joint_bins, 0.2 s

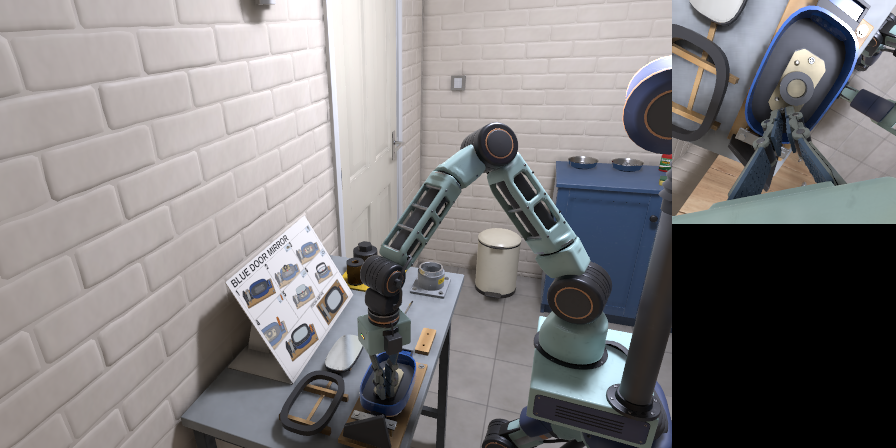R joints 13 33 58 115 145 -52 108, 384 238 870, 0 0 -100, -69 -73 0, 8. Torso joints 276. Base. Camera 107 967 1601, 42 -82 -40, -90 -43 -6

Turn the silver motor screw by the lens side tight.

113 120 108 126 144 134 195 13 128 128 128 128
